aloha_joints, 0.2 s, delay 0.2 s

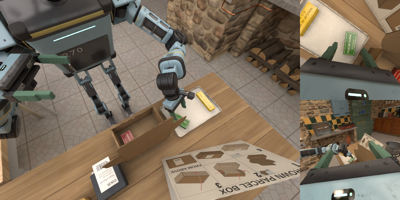R joints 72 31 -13 137 -109 66 8, 436 -91 1243, 50 86 -7, 86 -50 10, 110. L joints 77 39 -57 101 -142 93 67, 585 258 875, 41 17 -90, 34 -94 -2, 74. Torso joints 429. Camera 747 -5 1508, -42 24 -88, 53 85 -2
[1.349, 0.678, -0.992, 1.759, -2.472, 1.629, 1.167, 0.67, 1.256, 0.549, -0.219, 2.390, -1.896, 1.159, 0.141, 1.00, 0.429]

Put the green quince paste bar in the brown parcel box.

[1.373, 0.637, -0.979, 1.656, -2.470, 1.621, 1.175, 0.67, 1.255, 0.550, -0.219, 2.389, -1.895, 1.159, 0.139, 1.00, 0.429]
